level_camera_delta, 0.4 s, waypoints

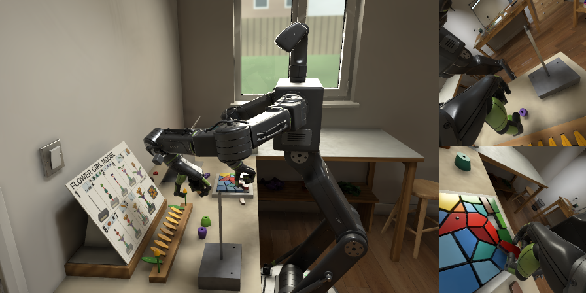R 100 631 1319, 1 100 0, 82 -1 57, 9, tips 18 30 107, 18 63 108, 6 45 62, -10 43 56, -22 41 51. L -100 478 922, 0 100 0, -100 0 -1, 29, tips 17 -16 107, 16 -77 108, 7 -43 74, -10 -40 66, -21 -39 60. Base. Camera 1438, -1 31 95, 100 2 0

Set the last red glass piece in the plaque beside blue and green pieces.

R502510500500500500491t500502499i500497499m500500500r500499500l501499501 L500500501500499499501t500500500i500500500m500500499r500500500l500500500 B501501500
